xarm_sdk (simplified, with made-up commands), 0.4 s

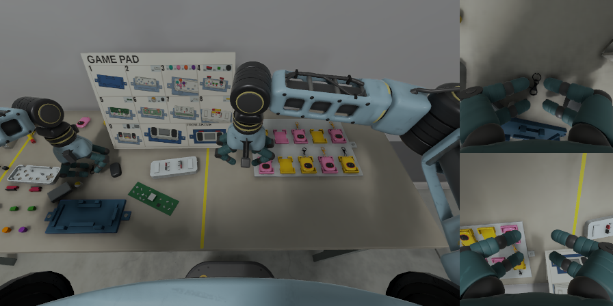R 397 -34 881, 0 0 -100, 7 100 0, 38, tips 18 -27 111, 19 27 111, -19 27 111, -19 -27 111. L 417 421 778, -16 -7 -98, 41 -91 0, 17, tips 18 17 110, 19 -17 109, -19 -16 110, -19 17 109. Base. Head 0 56. Camera 124 2 1317, 56 0 -83, 0 -100 0
right.set_servo_cartesian([397.0, -34.3, 881.4, -180.0, -0.1, 176.2])
right.set_gripper_position(287)
right.move_thumb(18.5, -27.0, 111.4)
right.move_index(18.6, 27.0, 111.4)
right.move_middle(-18.6, 26.7, 111.4)
right.move_ring(-18.6, -26.8, 111.1)
left.set_servo_cartesian([417.0, 421.2, 777.7, 179.9, 10.0, 24.1])
left.set_gripper_position(131)
left.move_thumb(18.5, 16.7, 109.5)
left.move_index(18.6, -16.7, 109.4)
left.move_middle(-18.6, -16.3, 109.6)
left.move_ring(-18.6, 16.8, 109.2)
base.move(0.0, 0.0, 0.0)
head.move(0.0, 56.1)

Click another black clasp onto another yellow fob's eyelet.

right.set_servo_cartesian([396.9, -34.4, 881.4, -180.0, -0.1, 176.2])
right.set_gripper_position(286)
right.move_thumb(18.5, -27.0, 111.5)
right.move_index(18.6, 26.9, 111.5)
right.move_middle(-18.6, 26.4, 111.4)
right.move_ring(-18.6, -27.5, 111.2)
left.set_servo_cartesian([416.7, 420.8, 773.9, 179.9, 9.8, 24.2])
left.set_gripper_position(118)
left.move_thumb(18.5, 13.9, 109.2)
left.move_index(18.6, -14.3, 109.1)
left.move_middle(-18.6, -13.3, 109.0)
left.move_ring(-18.6, 14.3, 109.1)
base.move(0.0, -0.1, 0.0)
head.move(-0.1, 56.0)
